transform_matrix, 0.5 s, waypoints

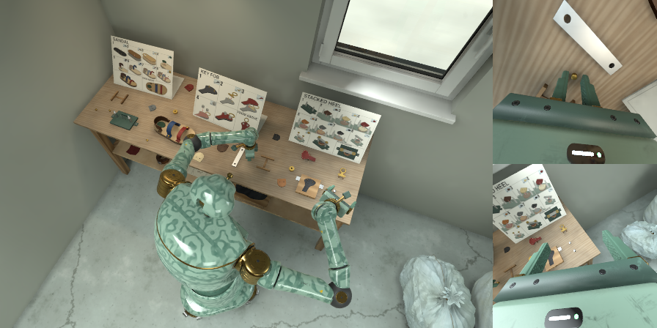R 565 -302 328, 82 0 -58, 1 -100 1, 99. L 554 238 26, -1 0 -100, 67 75 -1, 24. Base. Camera -97 -389 1589, 34 34 -88, 70 -72 -1
right matrix: 0.576 0.006 0.817 0.565 0.009 -1.000 0.001 -0.302 0.817 0.006 -0.576 0.328; gripper: 0.099
left matrix: -0.746 0.666 -0.015 0.554 0.666 0.746 0.002 0.238 0.012 -0.009 -1.000 0.026; gripper: 0.024
base: 0.000 0.000 0.000

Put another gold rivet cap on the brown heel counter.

right matrix: 0.576 0.006 0.818 0.565 0.009 -1.000 0.001 -0.303 0.817 0.006 -0.576 0.328
left matrix: -0.747 0.664 -0.013 0.552 0.664 0.747 0.000 0.239 0.010 -0.008 -1.000 0.010
